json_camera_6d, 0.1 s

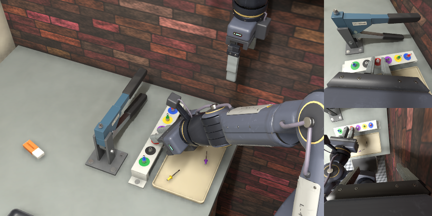R 176 -109 989, 2 68 73, 46 -66 60, 110. L -8 66 1095, -58 13 81, 61 -59 53, 17. Camera 1688, -2 -68 -74
{"right": {"position": [0.176, -0.109, 0.989], "rotation": [-0.888, -0.327, 0.323, 0.459, -0.657, 0.598], "gripper": 0.110}, "left": {"position": [-0.008, 0.066, 1.095], "rotation": [-0.539, -0.801, -0.261, 0.613, -0.586, 0.529], "gripper": 0.017}}

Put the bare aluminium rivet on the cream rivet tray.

{"right": {"position": [0.176, -0.109, 0.989], "rotation": [-0.888, -0.327, 0.323, 0.459, -0.657, 0.597], "gripper": 0.110}, "left": {"position": [-0.008, 0.066, 1.095], "rotation": [-0.539, -0.801, -0.262, 0.614, -0.586, 0.529], "gripper": 0.000}}
